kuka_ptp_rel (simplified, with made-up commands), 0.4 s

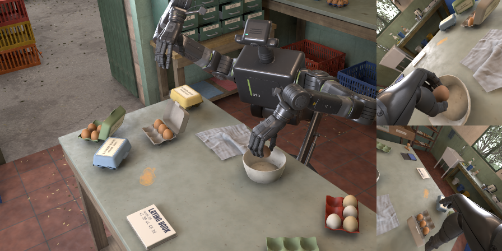R joints 160 39 -83 81 -83 106 -137, 522 -215 330, 0 0 -100, 100 0 0, 96, tips 15 -12 123, 21 106 124, 4 106 125, -13 107 122, -28 104 102. L joints 121 47 -75 89 98 -76 -1, 622 187 95, 0 0 -100, -71 71 0, 37, tips 15 -19 124, 21 -72 125, 4 -71 125, -12 -66 122, -27 -68 110. Torso joints 74. Camera 1728 624 944, -71 -47 -53, -51 85 -8

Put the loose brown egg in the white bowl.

R: PTP_REL {A1 -0.08, A2 0.07, A3 -0.02, A4 0.11, A5 0.00, A6 -0.06, A7 0.03}
L: PTP_REL {A1 -3.90, A2 2.18, A3 -2.39, A4 3.67, A5 -2.17, A6 5.31, A7 0.35}
L: GRIP(21.8)
